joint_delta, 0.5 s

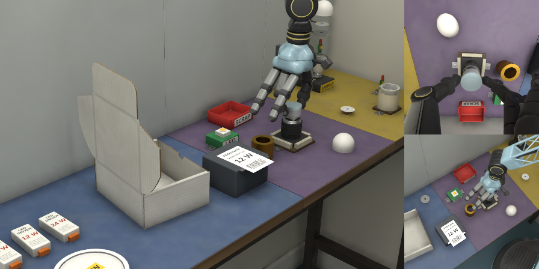R joints 52 22 49 129 -26 39 -50, 530 -73 112, 0 0 -100, 41 91 0, 47, tips 0 -36 176, 30 124 157, 0 34 178, -30 124 157. Torso joints 478. Camera 198 1558 820, 31 -85 -44, -94 -34 1

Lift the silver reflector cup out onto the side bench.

R496503495501494495504477t500517496i500495505m500473492r500495504
